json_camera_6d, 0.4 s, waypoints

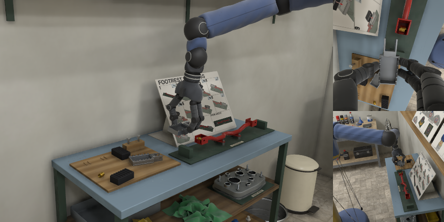R 58 54 1271, -18 93 34, 76 35 -55, 44, tips 0 -33 176, 15 33 178, -15 33 178. Camera 1370, 3 -96 -28
{"arm": {"position": [0.058, 0.054, 1.271], "rotation": [0.630, -0.154, 0.762, 0.756, 0.347, -0.555], "gripper": 0.044, "thumb": [0.000, -0.033, 0.176], "index": [0.015, 0.033, 0.178], "middle": [-0.015, 0.033, 0.178]}}

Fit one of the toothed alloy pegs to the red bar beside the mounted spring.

{"arm": {"position": [0.092, 0.077, 1.296], "rotation": [0.722, -0.157, 0.674, 0.691, 0.220, -0.689], "gripper": 0.029, "thumb": [0.000, -0.019, 0.172], "index": [0.015, 0.022, 0.175], "middle": [-0.015, 0.021, 0.175]}}
